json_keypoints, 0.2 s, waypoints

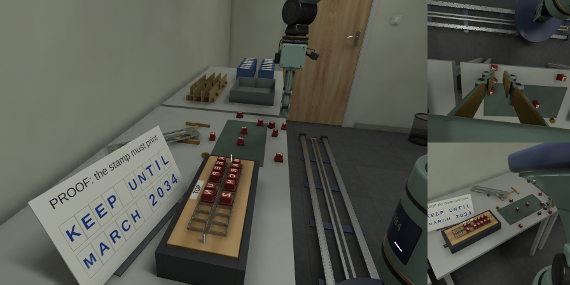R 448 -394 86, 0 3 -100, 6 100 3, 27. Base. Camera 512 624 413, 18 -88 -43, -98 -21 3
{"arm": {"points": [447.8, -397.5, 205.7, 446.9, -417.2, 85.0, 449.7, -369.9, 86.6]}, "base": [0.0, 0.0, 0.000]}

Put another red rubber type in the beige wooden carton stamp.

{"arm": {"points": [445.0, -412.2, 193.1, 442.5, -435.8, 73.0, 447.5, -388.1, 73.1]}, "base": [0.0, 0.1, 0.000]}
